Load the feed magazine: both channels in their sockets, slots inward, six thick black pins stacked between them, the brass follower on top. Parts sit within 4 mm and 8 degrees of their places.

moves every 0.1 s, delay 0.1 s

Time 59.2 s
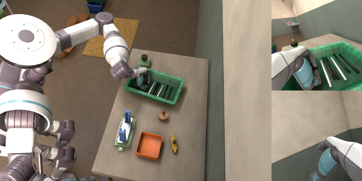C550 R471700310583553517540465415119t521486652i530630654m506630655e381788294 L520781489538590482458499409004t525459633i526424635m509445593e453737583

L498498501
L498492500501501500500t499500500
L498487500502503501500t499500500
L498488500505508502500
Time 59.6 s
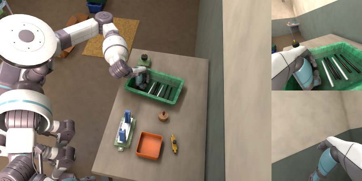C550 R471700310583553517540465415119t521486652i530630654m506630655e381788294 L518779490538591482457500409004t524459633i526424635m509445593e453736583

L499494500507514503500t501500500e495485507
L499498500508516504500t501500500e494485507
L499498500508516504500
L499498500508517504500
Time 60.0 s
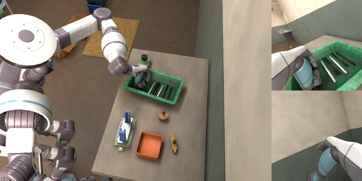C550 R471700310583553517540465415119t521486652i530630654m506630655e381788294 L518776490530594485441507420004t524459633i526424635m509445593e451731585

L499499500507517504500
L500499500506517504500e491489508
L500499501506517505500
L499498501506517505500
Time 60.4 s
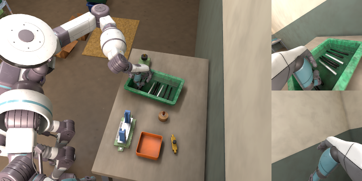C550 R471700310583553517540465415119t521486652i530630654m506630655e380788295 L517776490522597489422511438004t524459633i526424635m509445593e448727589

L498499500505517505500
L499499500505517505500
L500499501505517505500e490491509
L500499501504517505500
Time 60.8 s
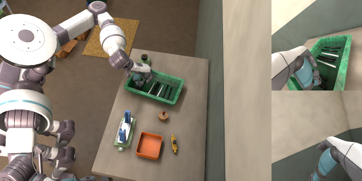C550 R471700310583553517540465415119t521486652i530630654m506630655e380788295 L516776490512599494408509461004t524459633i526424635m509445593e444724592

L499499501503517506500
L499499500503517506500
L500499500503517506500
L500499501502517506500e492494506
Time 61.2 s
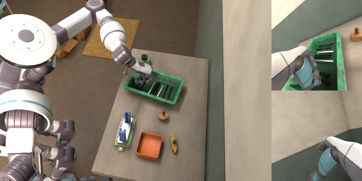C550 R471700310583553517540465415119t521486652i530630654m506630655e380788294 L515775491503600498401502486004t524459633i526424635m509445593e441721595

L499499501501518506500
L499499501501518506500
L500499501501517507500
L500499500501517507500
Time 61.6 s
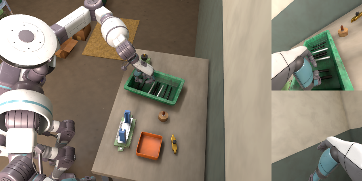C550 R471700310583553517540465415119t521486652i530630654m506630655e381788294 L515775491493600502401493512004t524459633i526424635m509445593e438719597

L500499500501517507500e499496501
L499500501500517508500
L498500501500515507500
L499499501499509504500
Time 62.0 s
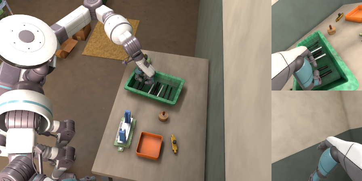C550 R471700310583553517540465415119t521486652i530630654m506630655e381788294 L514775491484598506408483536004t524459633i526424635m509445593e438718597

hold
hold
L500501500500500500500
hold
L500500500
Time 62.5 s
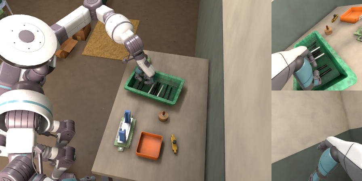C550 R471700310583553517540465415119t521486652i530630654m506630655e381788294 L514774492482598507411481541004t524459633i526424635m509445593e438719597

L500500500
L501504498501502500500
L502509496502504500500
L502512497
L501512499500502500500e500502500
